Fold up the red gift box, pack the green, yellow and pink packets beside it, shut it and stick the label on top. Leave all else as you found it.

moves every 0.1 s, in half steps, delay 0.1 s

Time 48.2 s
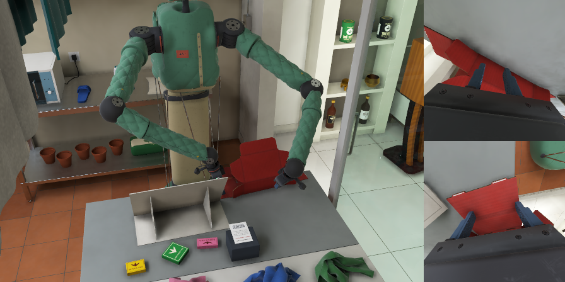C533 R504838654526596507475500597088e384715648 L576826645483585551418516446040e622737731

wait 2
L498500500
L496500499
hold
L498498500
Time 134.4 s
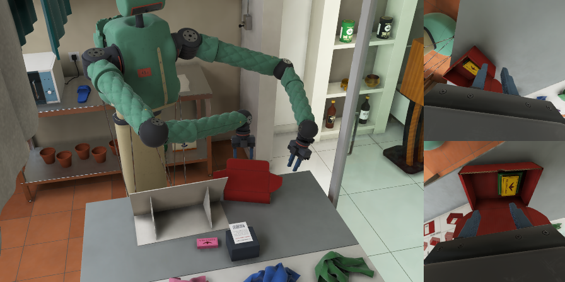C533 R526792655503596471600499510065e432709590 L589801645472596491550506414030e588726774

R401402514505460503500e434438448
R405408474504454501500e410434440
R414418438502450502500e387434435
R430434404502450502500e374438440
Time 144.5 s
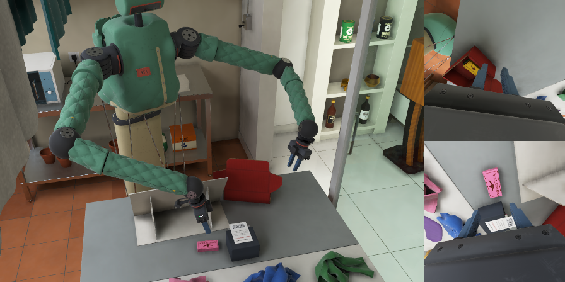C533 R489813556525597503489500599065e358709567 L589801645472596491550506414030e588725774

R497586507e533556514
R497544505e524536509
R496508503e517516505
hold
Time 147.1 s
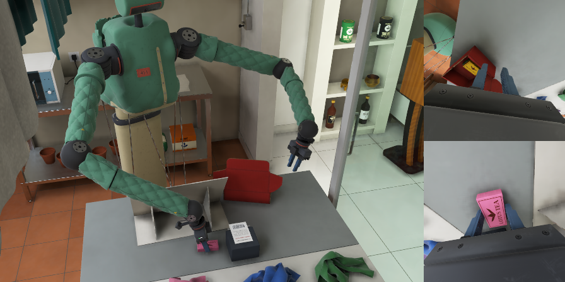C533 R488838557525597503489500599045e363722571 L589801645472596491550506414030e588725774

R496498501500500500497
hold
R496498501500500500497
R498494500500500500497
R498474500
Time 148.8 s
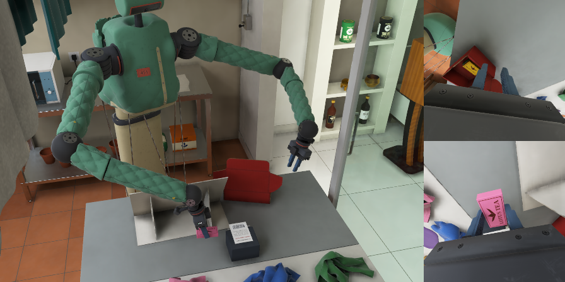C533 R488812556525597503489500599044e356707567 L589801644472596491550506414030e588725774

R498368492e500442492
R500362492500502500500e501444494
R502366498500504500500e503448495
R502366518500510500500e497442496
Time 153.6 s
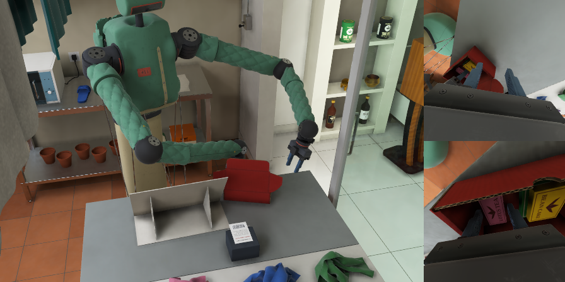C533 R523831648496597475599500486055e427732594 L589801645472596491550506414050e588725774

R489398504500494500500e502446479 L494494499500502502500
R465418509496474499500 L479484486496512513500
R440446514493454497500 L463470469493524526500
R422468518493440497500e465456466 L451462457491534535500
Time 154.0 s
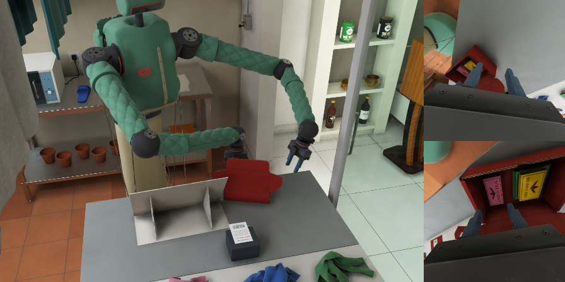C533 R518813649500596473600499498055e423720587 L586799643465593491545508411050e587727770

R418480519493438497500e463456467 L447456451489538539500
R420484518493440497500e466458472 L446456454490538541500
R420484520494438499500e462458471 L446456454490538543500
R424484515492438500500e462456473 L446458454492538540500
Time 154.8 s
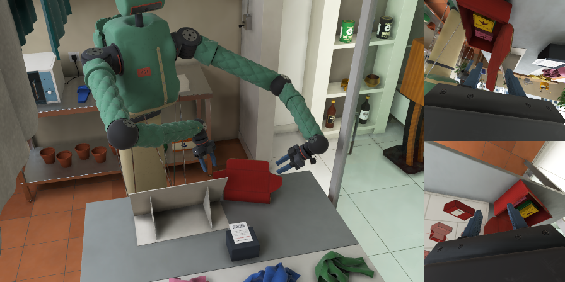C533 R488806650529592473563503578055e404696574 L565786624421560511490505401050e580739741

R480482392476444501500 L454540503
R484484391478448500500e409458471 L459544508e487520484
R486484409480456502500e395504474 L467536509e487516488
R489492443488474500500e427520484 L480522504
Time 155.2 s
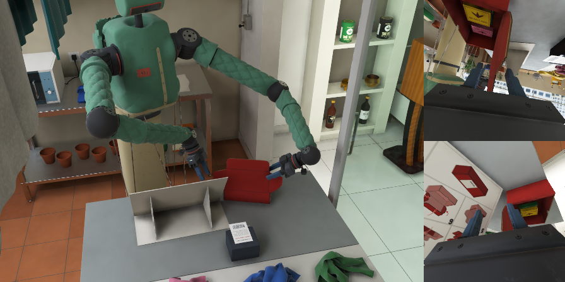C533 R485802628539588472528517594055e385687568 L555794624419557514485504401050e578743741

R494496479496490499500e475514497 L490508502
hold
hold
R498500502
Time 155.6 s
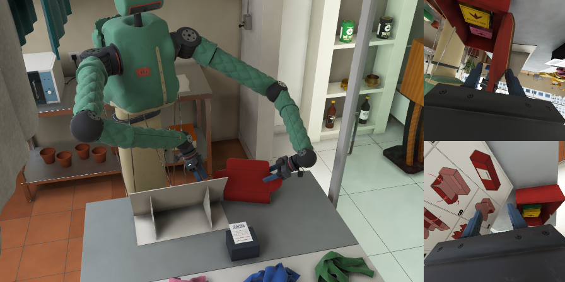C533 R484802623542587472520521596055e381688567 L554797625419557514485504401050e578743741

hold
hold
L496494501
hold
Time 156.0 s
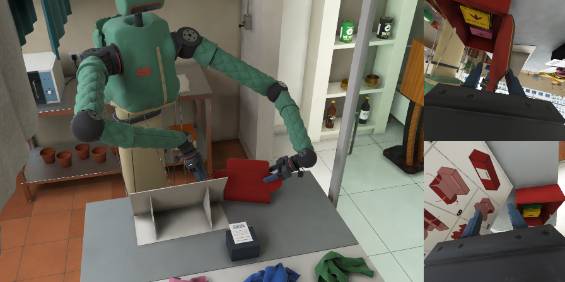C533 R484802623542587472520521596055e381688567 L554797625419557514486504401050e578743741

hold
hold
R508498498500500500495 L498496502500500500460
R518498496 L498496502500500500460
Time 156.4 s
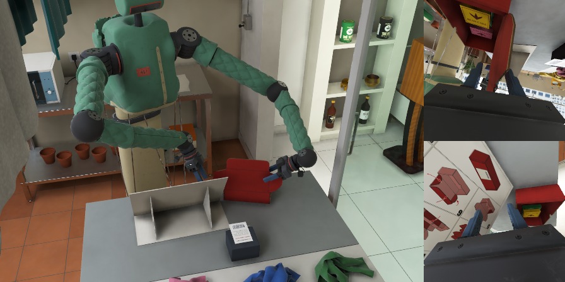C533 R484802623541587472520521596055e381688567 L554797625419557514486504401050e578743741

R524498495 L498496500500498500460
R525498495498500502500 L498496500500498498460
R525496495 L498496500500500498479
R522496500500498498500 L498496500500500500500
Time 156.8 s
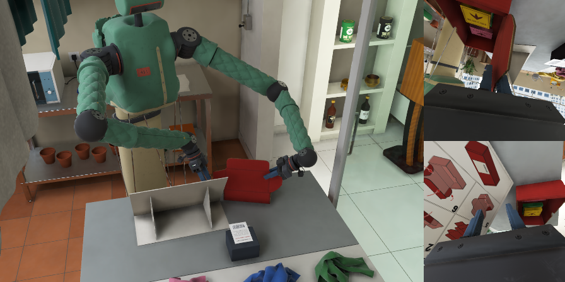C533 R490802622540587472520522596050e386687568 L554796625419558513486504401003e578743742

R513502516504496489500e500518500
R507506537508496480500
R510512549515494474500
R520516549519492474500
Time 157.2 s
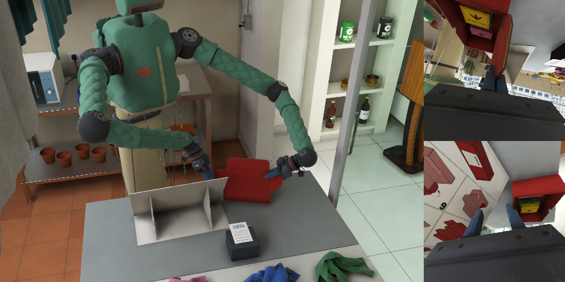C533 R493803626549584477520516597050e382695568 L554797625419557514486504401002e578744742

R529516543522490469500e462580504
R542512536521490463500
R551508522510494459500
R556504507500498459500
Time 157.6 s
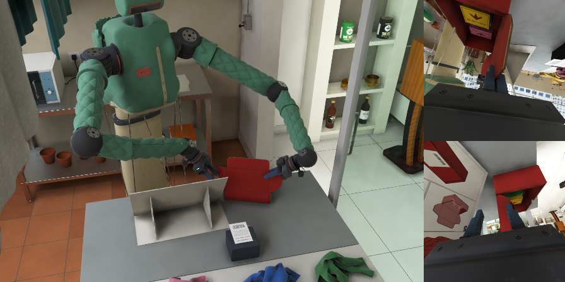C533 R501806634569572492515497599050e373715570 L554797625419557514485504401002e578744741

R557500499497500464500
R556498495496500470500e495580526
R552498494496502478500e514554520
R545498493497502486500
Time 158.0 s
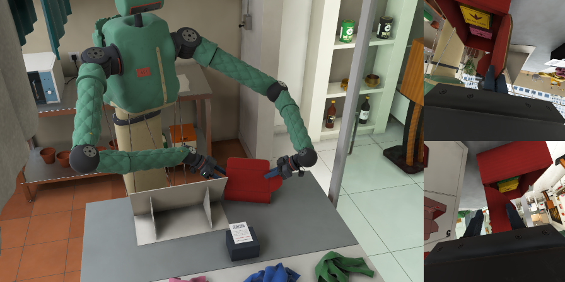C533 R513807634584554491513496599050e371732574 L554796625419557513486504401002e578744742

R527498494
hold
R498496498500500498500
hold
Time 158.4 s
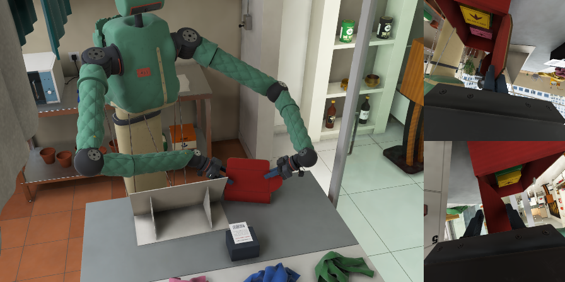C533 R518807633586551490514496599050e372734575 L554797625419557513486504401002e578744742

hold
R498498490498500500460 L499496504498500500540
R500498480496498501460 L501494504496498501540
R499498484498498500460 L503494504498498500540
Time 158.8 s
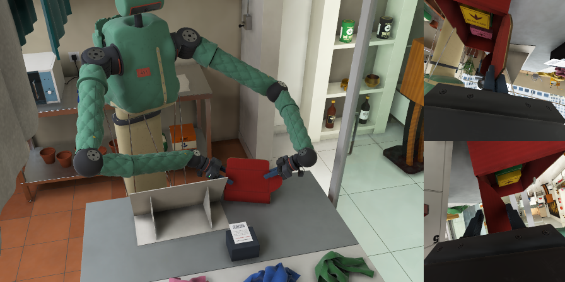C533 R518807632586550490513497599050e371733575 L554796625419557512487503401017e578744743

R497498496500500500462 L504490501500500500522
L518470498
R498498500500500500497 L534448495
R498500500 L547436489499500494500
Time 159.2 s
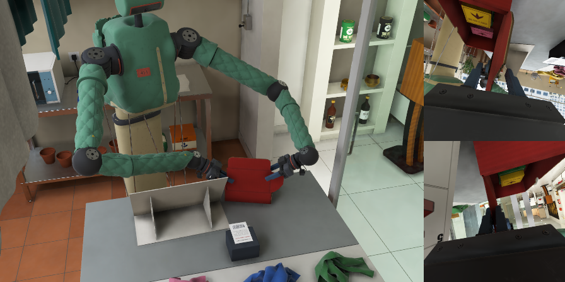C533 R518807630586550490513498599007e371732575 L558792625419557511487502401050e579742742

R498504500 L549442482497500486500
L542468465496502468500e505460454
L531502451494502450500e503460446
L525522444492502442500e499468445
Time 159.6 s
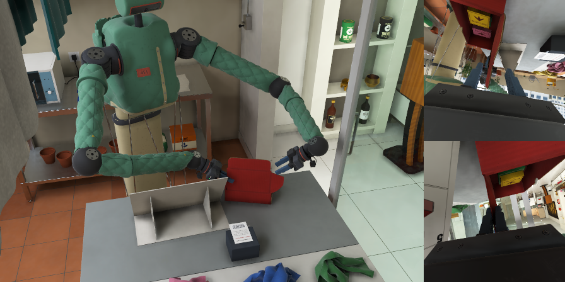C533 R518807630586550490512498599007e371733575 L568784619429570510487502401050e582733737

R496504501500502500505 L524530446493500444500e496476448
L517540462496500460500
R498504500500502502495 L509548482498500478500
R498500500500500502496 L502554500498500492500
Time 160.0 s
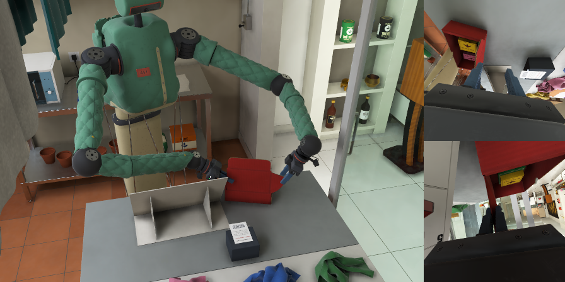C533 R518808630586550490513498599012e371734575 L572792609456590508487502401050e581731731

L500548512498500502500
L500528533501500514500
L502508549502500522500
L497496556503498524500
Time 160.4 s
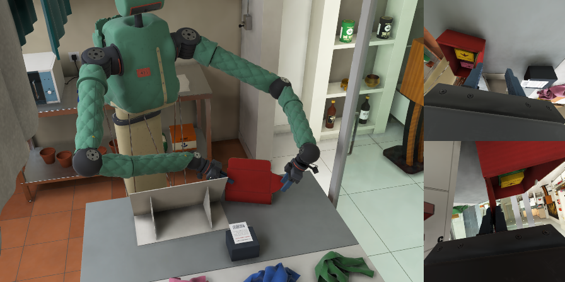C533 R518808630586551490513498599007e371733575 L573801613452587508487502401050e580735735

L489496555503498526500
L475498550504500530500e495520513
R500498498500502498497 L462500542505500534500
R500496498500502498505 L449500531506500538500
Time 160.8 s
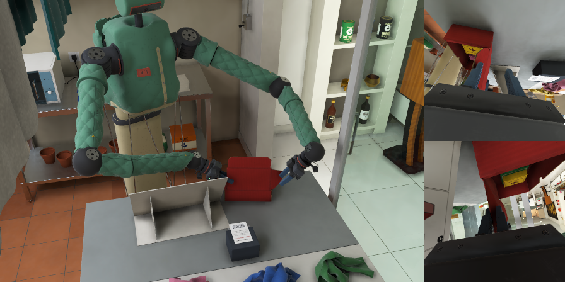C533 R518808631586551491512498599010e371733575 L571801624435575510487502401050e581738743

R500496498 L440500518506500540500
L439500510505500534500
R500496498500504498508 L439500512503498526500
L444496507502498518500
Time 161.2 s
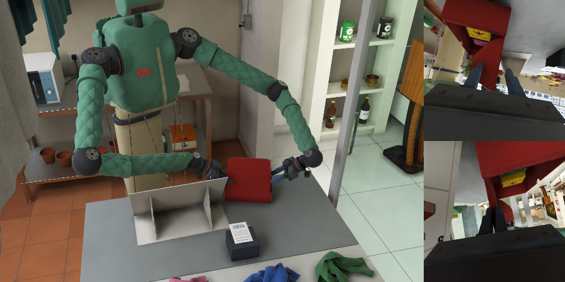C533 R518808630586550491512498599007e371733575 L560802628418556512487502401050e578746745

R498496502500502500500 L450496506500500512500
L470496502
L486498501
hold
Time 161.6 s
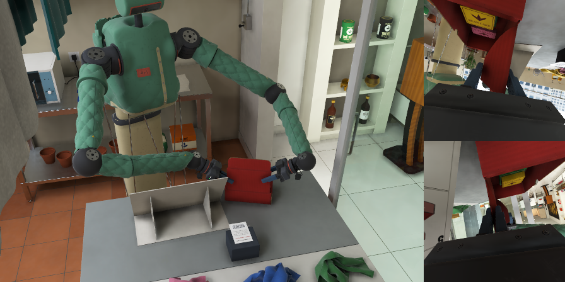C533 R518808630586551490513498599007e371733575 L552802629414550512487501401050e576749746

hold
hold
R498498502
hold
R498498502
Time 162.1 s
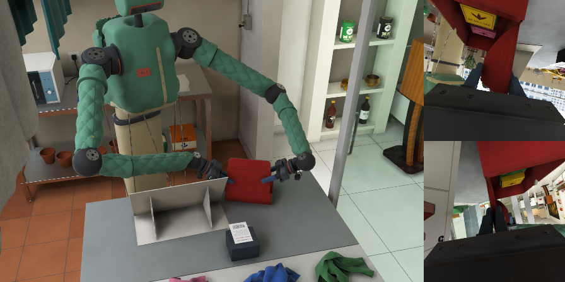C533 R518808630586550489513498599007e371734575 L552802629414550512487502401050e576749746

L498496500
hold
hold
R498496502500500500540 L498496482500504500490e491498453
R499494506500500500540 L500496467498508500490
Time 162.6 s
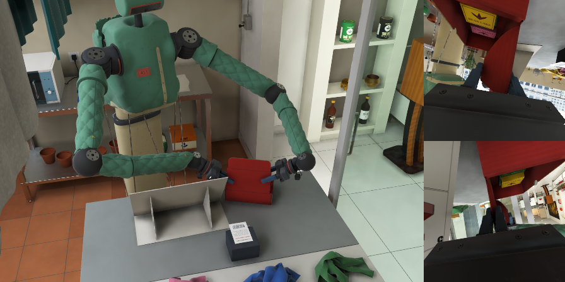C533 R518808630586550489513498599007e371734575 L552802628414550513486502401042e576748744

R500492508500500500540e514494499 L498496472498506500490
R494492509500500500540e510494498 L498498492500502500467
R478482513500500500527e493492495
R457474519e474490493
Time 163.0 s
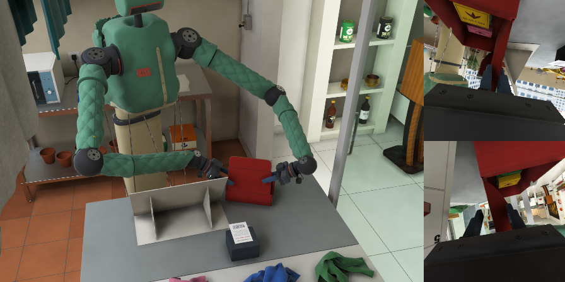C533 R517806632586551490513498599060e371732575 L552802624415550515483501402008e575748739

R441466522e464484491
R436460527498500502500e469476490 L496496503496500499500
R445454542496504513500e511454485 L498498513482500502497
R461452561495506526500e564434485 L503502524464500505505
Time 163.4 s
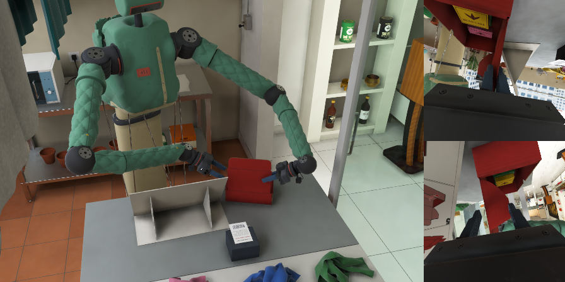C533 R505798638584554488514500599060e366727572 L552802626415550513483496402008e576748742

R477450576493508536500e608420490 L507506535453500509500
R486452580490510543500e631422502 L506508538447500511500
R488452580488512543500e642428514 L506512538445500509500
R493454575491512545500e644432526 L503516534445500509500
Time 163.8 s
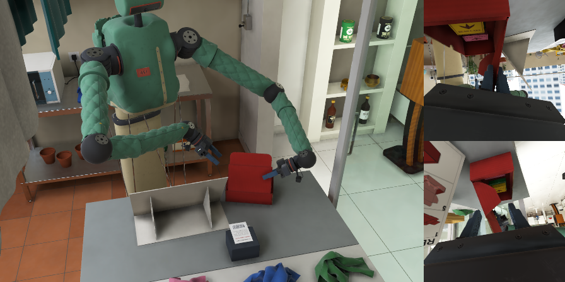C533 R501789654565573479520511597060e391712572 L554804633411545495484458411008e575753758

R514460558493510544500e642436539 L500520533443500509500
R543470540494508542500e634444547 L500522529445500509500
R572486514497506535500e609462545 L501522524449498508500
R588500490500506529500e584480540 L500520518456498507500
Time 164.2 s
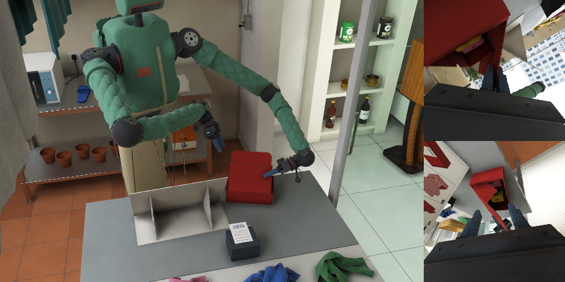C533 R510783663539588472521521595060e418700581 L555808639408533478488425434008e571760770

R593506477500504522500e569492537 L498512513474500503500
R595508475500502520500e567496540 L497502505490500502500
R595508475500502520500e570500545 L496498501
R597508476500504520500e571504549
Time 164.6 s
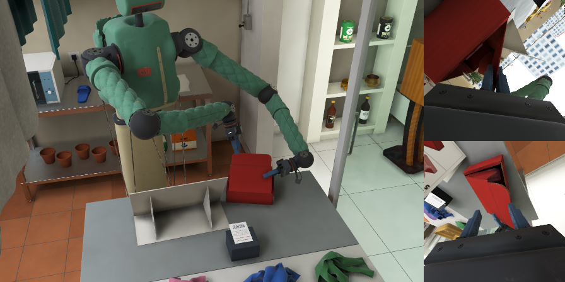C533 R531786657523593471520524595060e432698589 L555810640408529474490418444008e569763773

R585506479501502516500e562508547
R572504481501502514500
R539502490
L496496501
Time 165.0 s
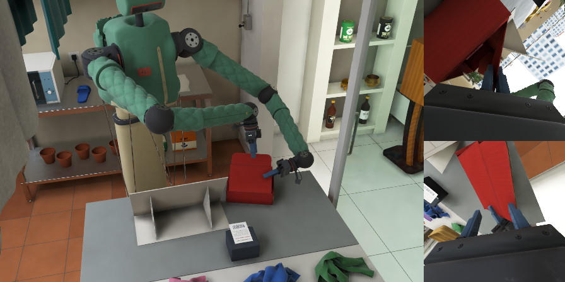C533 R546787654512595472519526595060e442699596 L555811640408528474491418444008e569763773

R496496499
R496496499500500500500
hold
hold
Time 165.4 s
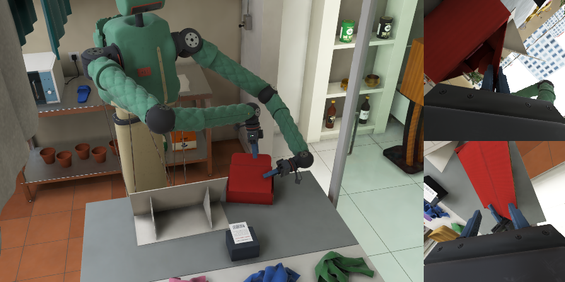C533 R546787653512595472519526595060e442699596 L555810640408528474490418443008e569763773

hold
hold
R496496501
R496496499
hold
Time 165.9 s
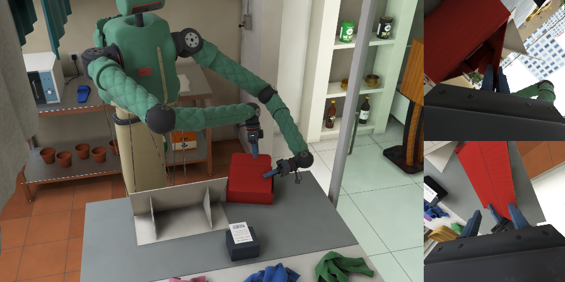C533 R546787653512595472519526595060e442699596 L555810640408528474491418444008e569763773

hold
hold
R496516503500494500500 L498498500498500500500
R497536505500490500500 L498498500496500501500
R498550509498492500500
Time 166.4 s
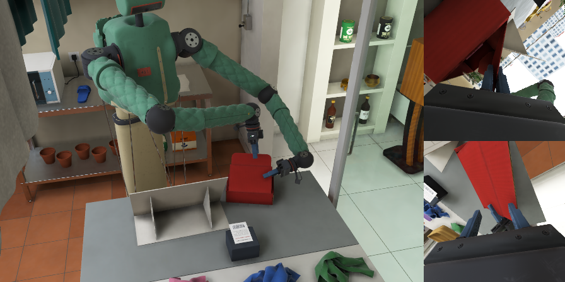C533 R546790654513595472516526595060e442701597 L555810640408528474491418444008e569763773

R498552511498494498500e516534519
R498556509492498500500e526528527 L498496500
R496558503484500501500
R496554491478502502500
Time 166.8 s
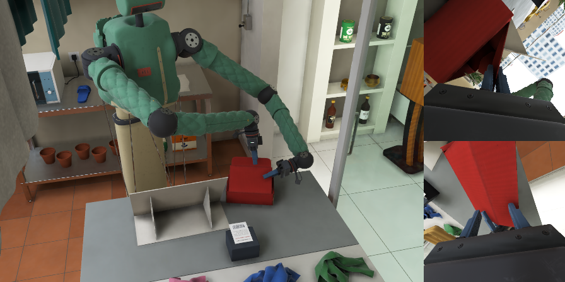C533 R547801656513594469513529595060e446706601 L555811640408528473490417446008e569764773

R493548477478502502500
R491538467480502502500
R493524463484502501500
R494512471488502500500 L496494501
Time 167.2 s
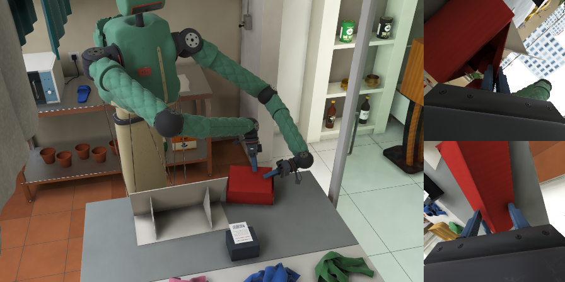C533 R546810651511589456514542590060e449708604 L555811640408528473491417445008e569764773

R495502487
L496496503500502500500
hold
R497498496500498500500
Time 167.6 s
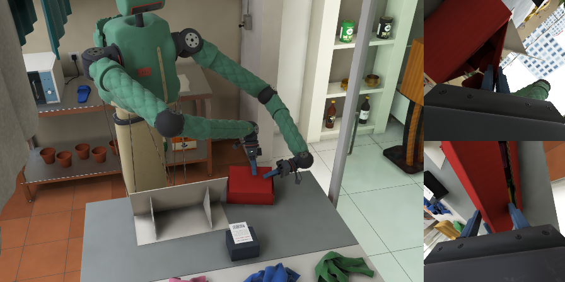C533 R546811649511588453514545588060e449708604 L555811640408528474491417445008e569764772

R496498491500494500500
R493498487498492498500 L498500502496500499500
R494508491494494499500 L497506507484500501500
R495516497e516512517 L498514511474502501500
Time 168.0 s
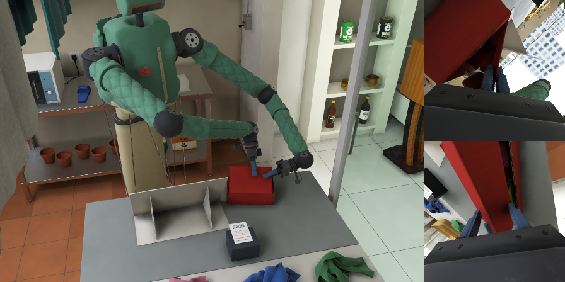C533 R545812647513588454510545589060e448708603 L555811640408527473491416447008e568765773

R498520502508500500500 L498518513472502502500e465546491
R500516502524498499500 L498518511474502501500e442570487
R498508498520498498500 L495512507482502500500e450560484
hold
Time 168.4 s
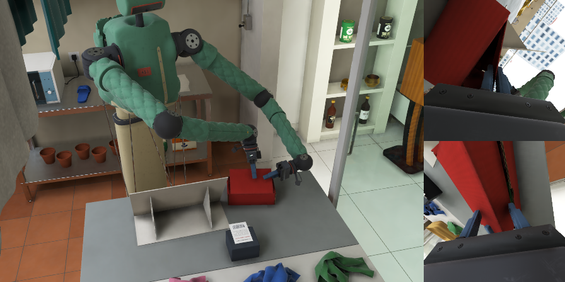C533 R545816648514591462509537592060e445711601 L555815642407520468492407464008e560775774

hold
hold
L497502505500500500520
hold
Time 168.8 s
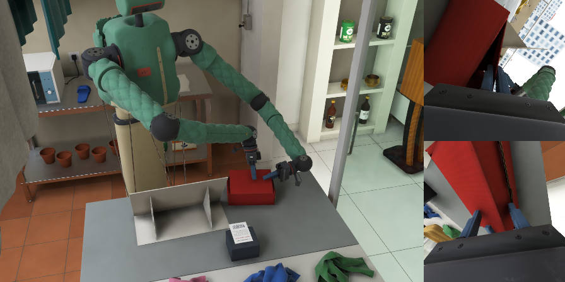C533 R545816648514592463509536593060e445711601 L555815642407520468492407465008e559776774

L496504503
L496502501e490512480
L498500502
L507496505
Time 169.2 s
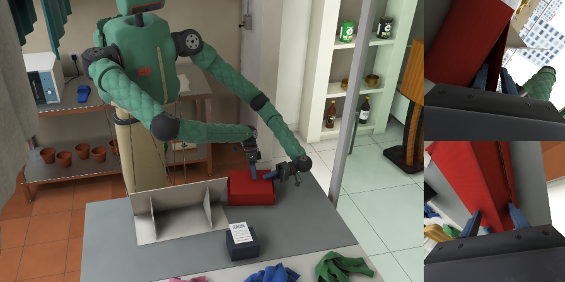C533 R545816648514592463509536593060e445711601 L555816642407520468492407465027e558777774

L533490514e498504480
L562484522e497504476
L573482526e496504472
R498500500504500499500 L566478521e498504470
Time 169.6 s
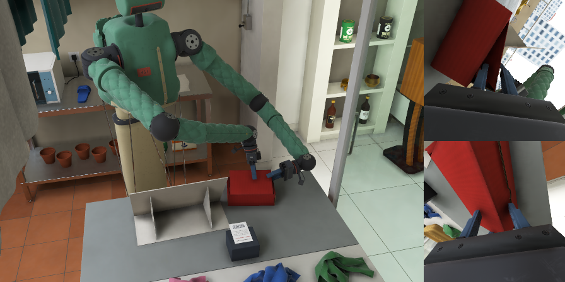C533 R545816648514592463509536593060e445711601 L564814645407520468492407465028e558777773

R499504504518492498500 L524470499500494498500e496506480
R500506508533486500500 L482460473498488498500e493508493
R498510513545488499500 L455452450498482498500
R496516513549492498500 L448452435499480496500
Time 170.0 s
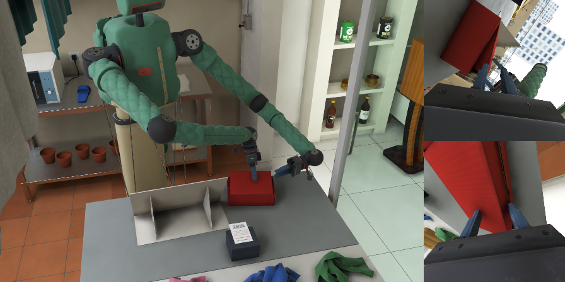C533 R546817649516596478503521598060e438715596 L568808643409520463493406466028e556778774

R496520511542494498500 L450462424499480496500
R498520509532496498500 L452476416498478498500
R499512506518498498500 L454484413498478498500e478522453
R498500502 L454486413497478496500e482518453
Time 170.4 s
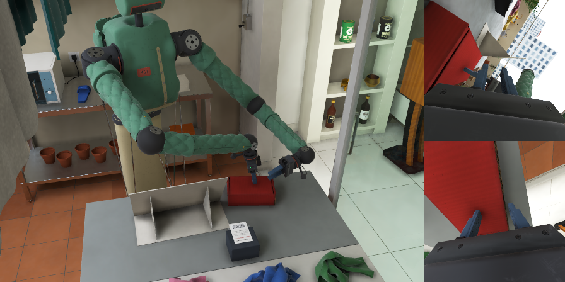C533 R546821651517598505500495600060e430723593 L558802626416522450497406466028e552783770

R495478503 L454488413497478496500e480520451
R482456502 L452494414497476496500e474524450
R443450499495500497500e467466468 L450496414499476496500
R398460500489500494500e442466455 L447500417499474496500
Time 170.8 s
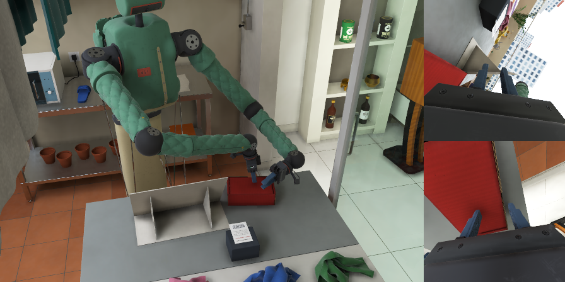C533 R543816651518598505500494600060e426718589 L548800608426523436500406467028e547787762

R375470499486502493500e425474450 L445504417497474496500
R367476498486502491500e419480453 L443510418497472496500
R377482498486502493500e425486460 L443514420497470496500
R394484499489502494500e437488470 L446522425499472496500
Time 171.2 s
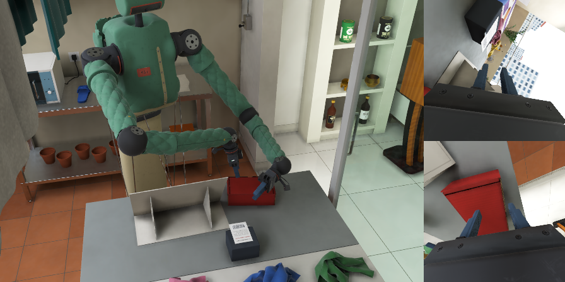C533 R518810650524597496501504600060e409713579 L537802590440523424504405468028e540792755

R435490501e462496483 L451536440499478496500
R476496501498500500500 L457546458500484498500
L463550477
L471540489
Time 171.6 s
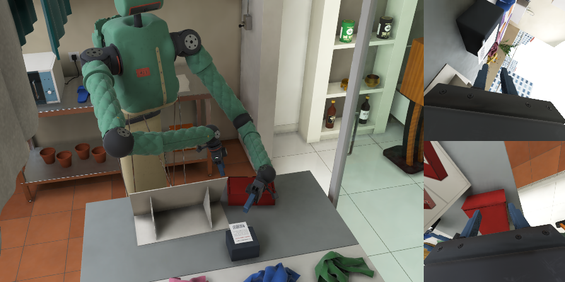C533 R507809650526596492502508600060e405712577 L527811579452524416507405470028e532798750

L485522499500498498500
L492508502
hold
hold
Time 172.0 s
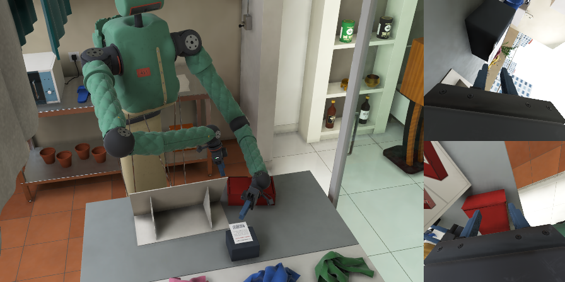C533 R507809650525596492502508600060e404712577 L524815578453524415507405470028e530799750

hold
hold
hold
L500498502
hold
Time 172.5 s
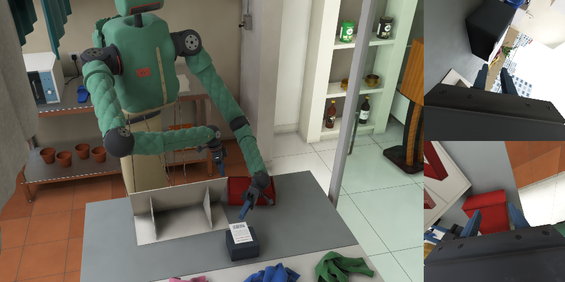C533 R507809650525596492502508600060e404712577 L525815578453524415507405470028e530799750

hold
hold
L496512499504502501500
L495526497509502502500
